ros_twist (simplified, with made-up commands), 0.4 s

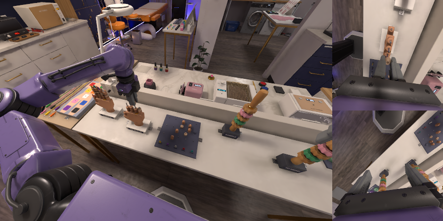R 320 -299 395, 0 0 -100, 50 87 0, 94. L 440 309 222, 0 0 -100, 100 5 0, 16. Base. Camera 123 27 619, 61 22 -76, 34 -94 0

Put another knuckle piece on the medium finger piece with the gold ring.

right_twist: {linear: {x: 0.000, y: 0.000, z: 0.000}, angular: {x: 0.00, y: 0.00, z: 0.00}}
right_gripper: {position: 0.094}
left_twist: {linear: {x: 0.000, y: 0.000, z: -0.010}, angular: {x: 0.00, y: 0.00, z: 0.00}}
left_gripper: {position: 0.011}
cmd_vel: {linear: {x: 0.000, y: 0.000}, angular: {z: 0.000}}
